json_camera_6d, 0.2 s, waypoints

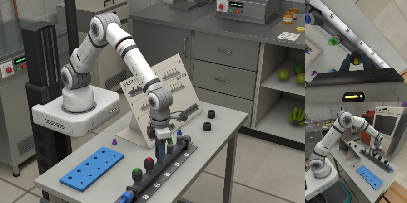R 27 190 1579, 0 89 46, 27 44 -85, 34. Camera 987, -1 -89 -46
{"arm": {"position": [0.027, 0.190, 1.579], "rotation": [0.963, -0.126, 0.239, 0.270, 0.444, -0.854], "gripper": 0.034}}

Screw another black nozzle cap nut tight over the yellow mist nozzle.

{"arm": {"position": [0.027, 0.190, 1.579], "rotation": [0.964, 0.119, -0.238, -0.266, 0.447, -0.854], "gripper": 0.024}}
